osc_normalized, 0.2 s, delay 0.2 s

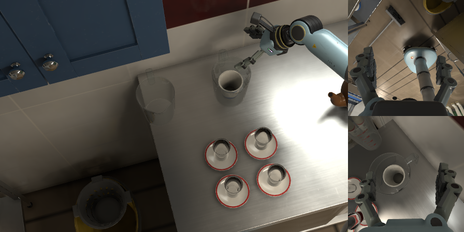R 495 -670 203, 67 17 -73, 18 -98 -6, 104. L 614 241 181, 0 0 -100, 0 -100 0, 104. Camera 218 28 1457, 25 -31 -92, -86 -51 -7

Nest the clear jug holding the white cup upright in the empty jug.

[0.012, 0.000, -0.060, 0.000, 0.000, 0.000, -0.23, 0.000, 0.000, 0.000, 0.000, 0.000, 0.000, -1.00]
